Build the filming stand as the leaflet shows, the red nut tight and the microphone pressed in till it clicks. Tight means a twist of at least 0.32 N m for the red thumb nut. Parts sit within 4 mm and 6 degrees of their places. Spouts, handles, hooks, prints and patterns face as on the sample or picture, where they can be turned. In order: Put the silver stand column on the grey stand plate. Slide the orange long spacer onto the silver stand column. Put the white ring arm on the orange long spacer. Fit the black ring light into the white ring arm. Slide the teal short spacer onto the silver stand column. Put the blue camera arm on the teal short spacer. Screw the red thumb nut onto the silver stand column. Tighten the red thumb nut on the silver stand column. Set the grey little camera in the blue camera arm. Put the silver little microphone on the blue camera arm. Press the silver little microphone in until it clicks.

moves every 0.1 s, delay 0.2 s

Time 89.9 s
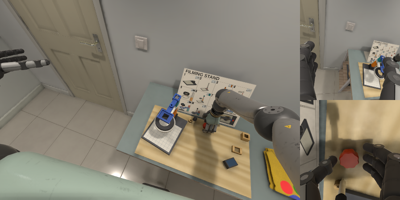C554 R590708355501600500493500400047t500468644i523532647m500532646r477532647e587589295 L403575346550537578586477455126t500576645i523426647m500426647r477426647e376506223

Rt500498501i500501500m500500501r500501500
Rt500500501i500499500m500499500r500499500
Rt500503501i500496501m500497501r500496501
R500500499i500492500m500493500r500492500
Rt500505500i500495500m500495500r500495500
R500499498t500505500i500494500m500495500r500494500
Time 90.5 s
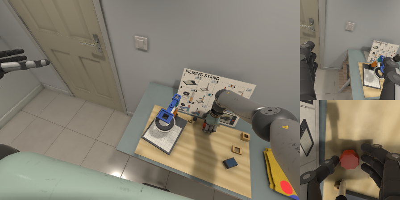C554 R590709355501600500493500400038t500472645i523526647m500527647r477526647e586590295 L403575346550537578586477455126t500576645i523426647m500426647r477426647e375506223

Rt500501500i500499500m500499500r500499500
Rt500508498i500496499m500495499r500496499
Rt500515495i500493498m500490498r500493498
Rt500520492i500491497m500487496r500491497
Rt500518493m500486496
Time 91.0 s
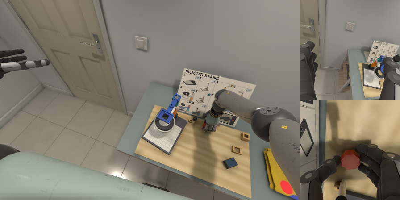C554 R590709355501600500493500400032t500476644i523520646m500526647r477520646e586590295 L403575346550537578586477455126t500576645i523426647m500426647r477426647e375506223

Rt500518493i500493498m500481494r500492497
Rt500517494i500495499m500479494
Ri500496499
Ri500498500r500492498
R501495498
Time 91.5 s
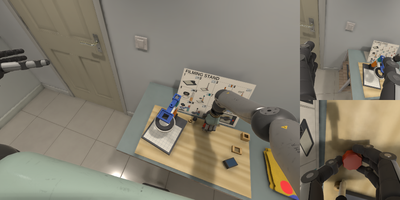C554 R590709355501600500493500400031t500479643i523513644m500528647r477518645e586590295 L403575346550537578586477455126t500576645i523426647m500426647r477426647e376506223

R500488498t500516494m500480494r500493498
R498479498500499500500
R494471497500498500500t500514495i500499499m500481494r500494498
R487463496500494500500
R480459493500488500500t500513496e521465502
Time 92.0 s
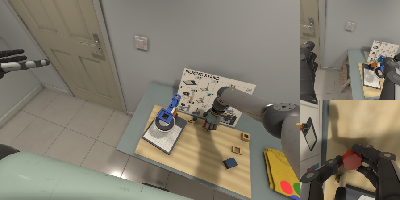C554 R589701355501600500495500400031t500479644i523513644m500527647r477517645e595582295 L403575346550537578586477455126t500576645i523426647m500426647r477426647e375506223

R475456492500485500500i500499500m500482495e516463502
R474455492500483500500e512465501
R474456492500482500500e508469501
R474456493500482500500i500501500r500495499e503469503
R473455495500482501500t500513496r500496499
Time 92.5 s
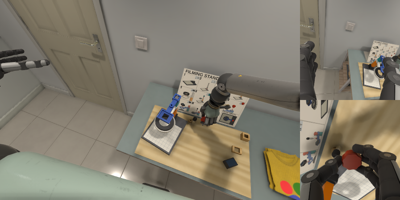C554 R576677351502600502523501403031t500478644i523513644m500527647r477517645e605563296 L403575346551537578586477455126t500576645i523426647m500426647r477426647e375506223

R472456497500482500500m500483495
R469456501501482500500t500512496
R469459505501483500500
R468461510500482500500
R466464515500482500500
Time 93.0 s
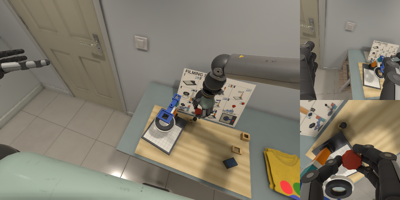C554 R560653351502600504555502416031t500478644i523514644m500527647r477517645e602546298 L403575346550537578586477455126t500576645i523426647m500426647r477426647e375506224

R466469520501483500500
R466473524501483501500
R470479525500486501500
R475486523500490500500
R482496518501495500500
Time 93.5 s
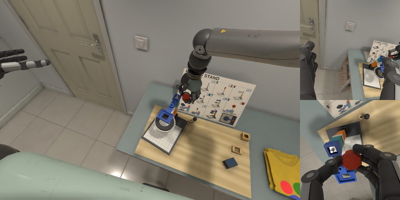C554 R542637363500600504578503438031t500478644i523514644m500527647r477517645e584538304 L403575346550537578586477455126t500576645i523426647m500426647r477426647e376506223

R489504512501498500500
R495509505
R499510501
R502506499
hold
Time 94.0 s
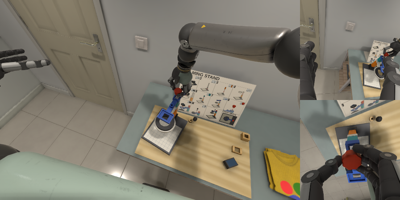C554 R535640369500600504581503442031t500478644i523514644m500527647r477517645e574541307 L403575346550537578586477455126t500576645i523426647m500426647r477426647e376506223

hold
hold
hold
R501499498499500499500
R501500498498500498500
R501502498498500496500
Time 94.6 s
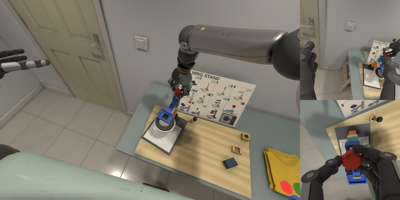C554 R536640369501600504581502442031t500478644i523514644m500527647r477517645e574541307 L403575346550537578586477455126t500576645i523426647m500426647r477426647e376506223

R501504497497500495500
R501506498498500496500
R501507499
R502507499
R502506498t500511497
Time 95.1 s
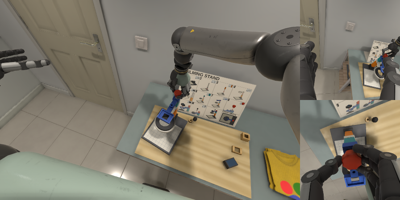C554 R536643369507600500581494442031t500478644i523514644m500527647r477517645e567543308 L403575346550537578586477455126t500576645i523426647m500426647r477426647e376506223

R501503498
hold
hold
hold
R501501498500514501500 L504502500498499498500t500498500i500502500m500502500r500502500
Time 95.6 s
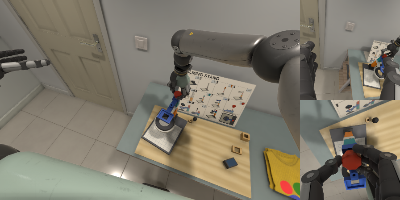C554 R536645369507600501581495442031t500478644i523514644m500527647r477517645e566544309 L403575346550537578586477455126t500576645i523426647m500426647r477426647e376506224

R502501498500528501500 L507505501495498494500t500495500i500505500m500505500r500505500
R502501499501540501500t500510497i500501501r500497499 L512510504491497489500t500492500i500508500m500508500r500508500
R502501499501549501500m500484495 L517516506487496484500t500490500i500510500m500510500r500510500
R503501498501553502500e503507499 L521521507482494479500t500490500i500511500m500511500r500511500
R503501498501554502500t500509497e504501500 L524524508479493476500t500491500i500511500m500511500r500511500e484517525
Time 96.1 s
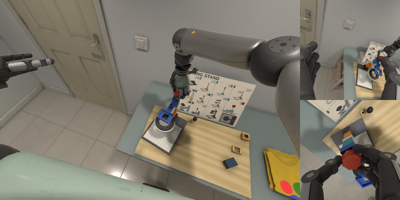C554 R536644369505600499538497407031t500478644i523515645m500527647r477517645e567549309 L408580348553539575583458463116t500568645i523435647m500435647r477435647e373509228

R503501498501553501500r500498499 L526526508478492476500t500493500i500511500m500511500r500511500e486524524
R503500497501553501500e506502499 L527527507478492475500t500494500i500511500m500511500r500511500
R503500497501553502500 L527524506478491475500t500494500i500511500m500511500r500511500
R502500497501554502500e509503499 L528526505477491475500t500493500i500511500m500511500r500511500
R502500497501553502500e508500498 L526526504477491476500t500492499i500511500m500511500r500511500
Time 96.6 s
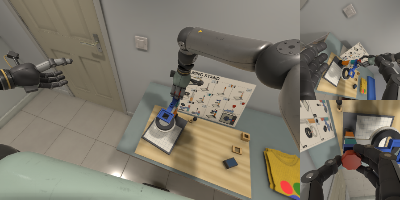C554 R537645369501600499442500419031t500477644i523515645m500526647r477517645e572549308 L422595353562541567554416501088t500557646i523451647m500451647r477451647e364520242

R502500496501552501500 L526526502477490476500t500491499i500512500m500512500r500512500
R501500496501553501500e507503500 L526526500476490476500t500490500i500512500m500512500r500512500
R501500496501553502500e507500498 L527526497476490476500t500490500i500512500m500512500r500512500
R500500496502553502500e506498499 L526525496476489477500t500490500i500512500m500512500r500512500
R500500497501553502500e503500499 L525524496476489478500t500490500i500506500m500506500r500506500e498523523
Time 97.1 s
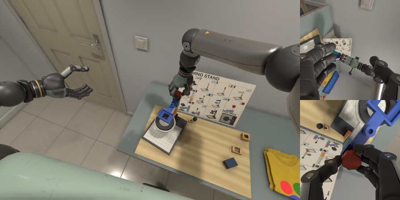C554 R537645368499600503400498505031t500477644i523515645m500526647r477517645e578550307 L437610354569539561508412548060t500546645i523468647m500468647r477468647e360534255

R500500497501552502500e501502500 L525524494476489478500t500490500i500505500m500505500r500505500
R500499497501553501500e499502501 L525523493476489477500t500489500
R500499498501553501500e495499501 L524521493476489478500t500488500
R499499498501553502500e496499502 L523523491475489478500t500498499i500502499m500502499r500502499
R499499498502553502500 L523521490475488478500t500495498i500504499m500504499r500504499
